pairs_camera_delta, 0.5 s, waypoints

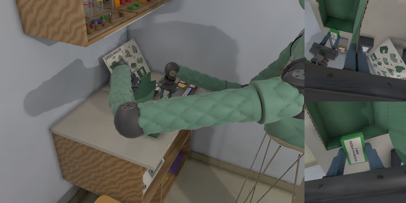R 80 -21 1722, -16 78 61, -88 -40 28, 41. L -94 -68 1525, 26 40 88, -89 -26 38, 2. Base. Camera 1048, 1 -84 -55

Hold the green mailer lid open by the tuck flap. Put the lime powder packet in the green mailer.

R: position x=-59 y=+77 z=-84 rotation rx=-1.4 ry=+1.0 rz=-1.6 grip=-8 | L: position x=-1 y=+1 z=-1 rotation rx=+0.0 ry=+0.0 rz=+0.1 grip=-2 | base forward=+0 left=+0 turn_left=+0.0
